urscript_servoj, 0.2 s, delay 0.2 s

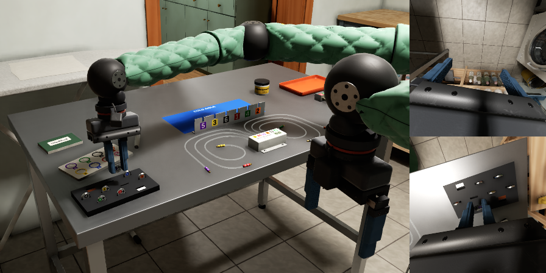R joints 90 44 -90 69 98 -85 106, 966 -385 61, 2 16 -99, 99 14 4, 19. L joints 94 38 -83 106 -85 98 -111, 744 96 168, 0 0 -100, 0 100 0, 110. Torso joints 523. Camera 1123 461 546, -37 -82 -44, -91 41 0
servoj([1.5775, 0.7758, -1.5731, 1.2102, 1.7097, -1.4785, 1.8582]) # right
rq_move(211) # right
servoj([1.6413, 0.6570, -1.4484, 1.8478, -1.4805, 1.7121, -1.9406]) # left
rq_move(0) # left
set_torso([0.523])

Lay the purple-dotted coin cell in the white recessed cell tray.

servoj([1.5064, 0.7829, -1.4297, 0.9910, 1.9019, -1.4408, 1.7685]) # right
rq_move(217) # right
servoj([1.6410, 0.6569, -1.4483, 1.8470, -1.4804, 1.7119, -1.9417]) # left
